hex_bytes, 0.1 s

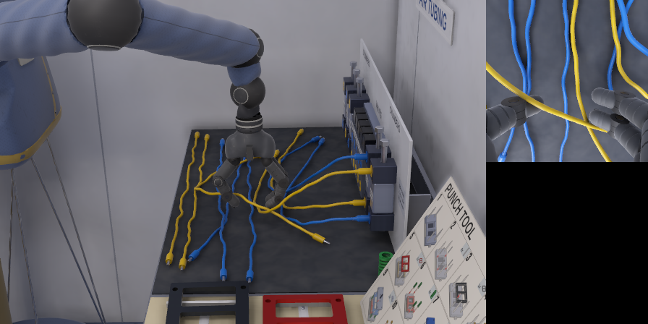R -2 767 1522, 1 100 -4, 100 -1 -2, 59, tips 0 -41 167, 15 40 169, -15 41 169. Base. Camera 821, -1 40 92, 100 3 0

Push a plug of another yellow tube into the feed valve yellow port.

82E7AB7D37FD7F674B9BB800800800800800800800800800800800800
